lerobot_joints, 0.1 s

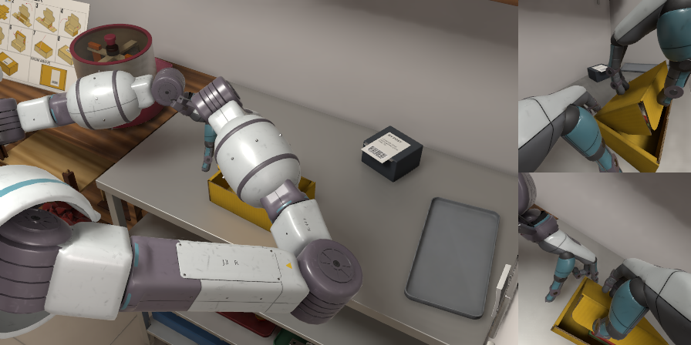R joints 83 37 -62 116 40 -91 62, 694 -61 151, -5 1 -100, 100 5 -5, 59, tips 21 18 153, 29 97 154, 6 97 154. L joints 71 37 -54 97 72 -55 17, 735 15 71, -20 -39 -90, -83 56 -5, 85, tips 21 14 151, 22 -128 153, 9 -55 92. Torso joints 472. Base. Camera -144 -808 1085, 58 48 -66, 63 -78 -2
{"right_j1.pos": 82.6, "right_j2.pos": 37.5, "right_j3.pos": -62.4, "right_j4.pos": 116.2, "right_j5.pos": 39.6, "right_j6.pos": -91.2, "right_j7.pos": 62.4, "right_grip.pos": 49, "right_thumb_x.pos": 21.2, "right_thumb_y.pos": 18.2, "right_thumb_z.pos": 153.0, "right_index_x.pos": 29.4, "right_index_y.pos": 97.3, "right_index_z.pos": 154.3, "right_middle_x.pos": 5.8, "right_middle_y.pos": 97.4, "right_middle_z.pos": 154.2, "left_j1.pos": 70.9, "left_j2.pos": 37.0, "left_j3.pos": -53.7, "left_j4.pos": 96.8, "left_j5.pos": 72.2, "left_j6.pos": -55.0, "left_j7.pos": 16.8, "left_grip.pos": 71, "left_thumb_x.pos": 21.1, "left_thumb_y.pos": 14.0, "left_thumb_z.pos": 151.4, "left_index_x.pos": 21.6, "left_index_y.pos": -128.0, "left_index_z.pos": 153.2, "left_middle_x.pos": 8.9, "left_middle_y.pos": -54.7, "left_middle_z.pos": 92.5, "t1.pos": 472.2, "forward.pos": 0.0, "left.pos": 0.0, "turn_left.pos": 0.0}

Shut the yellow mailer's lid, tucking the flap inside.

{"right_j1.pos": 82.6, "right_j2.pos": 37.4, "right_j3.pos": -62.4, "right_j4.pos": 116.0, "right_j5.pos": 39.4, "right_j6.pos": -91.1, "right_j7.pos": 62.4, "right_grip.pos": 37, "right_thumb_x.pos": 22.0, "right_thumb_y.pos": 23.1, "right_thumb_z.pos": 152.9, "right_index_x.pos": 29.3, "right_index_y.pos": 96.9, "right_index_z.pos": 154.4, "right_middle_x.pos": 5.9, "right_middle_y.pos": 96.8, "right_middle_z.pos": 154.2, "left_j1.pos": 70.8, "left_j2.pos": 37.1, "left_j3.pos": -53.7, "left_j4.pos": 96.9, "left_j5.pos": 72.3, "left_j6.pos": -55.1, "left_j7.pos": 16.7, "left_grip.pos": 70, "left_thumb_x.pos": 21.2, "left_thumb_y.pos": 13.5, "left_thumb_z.pos": 152.0, "left_index_x.pos": 21.7, "left_index_y.pos": -130.0, "left_index_z.pos": 152.2, "left_middle_x.pos": 8.9, "left_middle_y.pos": -54.3, "left_middle_z.pos": 92.2, "t1.pos": 472.0, "forward.pos": -0.1, "left.pos": 0.0, "turn_left.pos": 0.0}
